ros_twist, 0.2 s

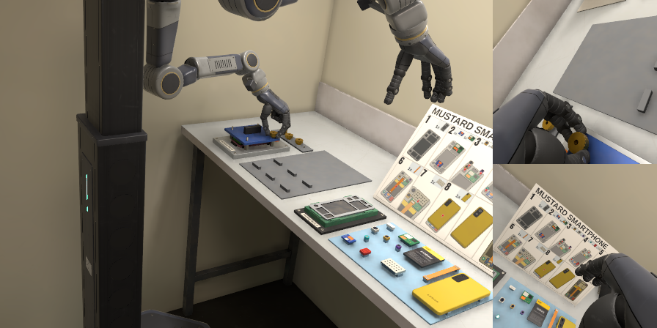R 355 -416 381, 0 0 -100, 100 0 0, 96, tips 15 -12 123, 21 106 124, 4 106 125, -13 107 122, -28 104 102. L 463 171 58, -1 0 -100, -82 58 1, 16, tips 16 -32 124, 25 -63 125, 5 -63 124, -11 -43 56, -22 -42 51. Base. Camera -490 -1119 679, 51 75 -42, 85 -51 10

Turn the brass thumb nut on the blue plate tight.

right_twist: {linear: {x: 0.000, y: 0.000, z: 0.000}, angular: {x: 0.00, y: 0.00, z: 0.00}}
right_gripper: {position: 0.096}
right_thumb: {thumb_x: 0.000, thumb_y: 0.000, thumb_z: 0.000}
right_index: {index_x: 0.000, index_y: 0.000, index_z: 0.000}
right_middle: {middle_x: 0.000, middle_y: 0.000, middle_z: 0.000}
right_ring: {ring_x: 0.000, ring_y: 0.000, ring_z: 0.000}
right_little: {little_x: 0.000, little_y: 0.000, little_z: 0.000}
left_twist: {linear: {x: 0.004, y: -0.003, z: 0.000}, angular: {x: -0.03, y: -0.02, z: -1.87}}
left_gripper: {position: 0.001}
left_thumb: {thumb_x: 0.000, thumb_y: 0.000, thumb_z: 0.000}
left_index: {index_x: 0.000, index_y: 0.000, index_z: 0.000}
left_middle: {middle_x: 0.000, middle_y: 0.000, middle_z: 0.000}
left_ring: {ring_x: 0.000, ring_y: 0.000, ring_z: 0.000}
left_little: {little_x: 0.000, little_y: 0.000, little_z: 0.000}
cmd_vel: {linear: {x: 0.000, y: 0.000}, angular: {z: 0.00}}
